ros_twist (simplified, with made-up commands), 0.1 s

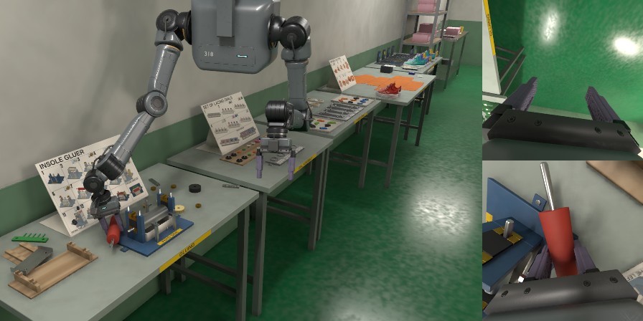R 471 -308 41, -11 21 -97, 44 -86 -24, 43. L 417 279 327, 34 8 -94, 2 100 9, 94. Base. Camera 1679 536 908, -89 -26 -38, -29 96 2

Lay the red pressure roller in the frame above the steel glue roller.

right_twist: {linear: {x: 0.017, y: -0.020, z: 0.112}, angular: {x: 0.00, y: 0.00, z: 0.00}}
right_gripper: {position: 0.030}
left_twist: {linear: {x: 0.000, y: 0.000, z: 0.000}, angular: {x: 0.00, y: 0.00, z: 0.00}}
left_gripper: {position: 0.094}
cmd_vel: {linear: {x: 0.000, y: 0.000}, angular: {z: 0.00}}
